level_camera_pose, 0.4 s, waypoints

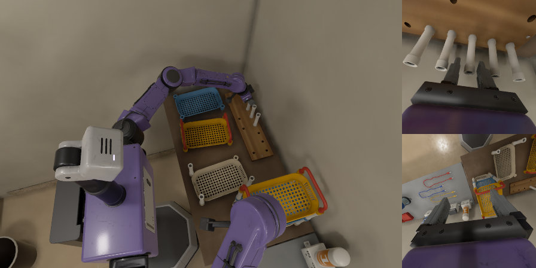R 88 653 72, 0 100 0, -15 0 99, 94. L 250 1103 805, 48 86 14, -27 0 96, 40. Base. Camera 2051, -2 88 47, 100 2 0
R522663268500600500485500599094 L562776451548586514473500596040 B500500500

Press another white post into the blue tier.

L564790452548587514472500596040
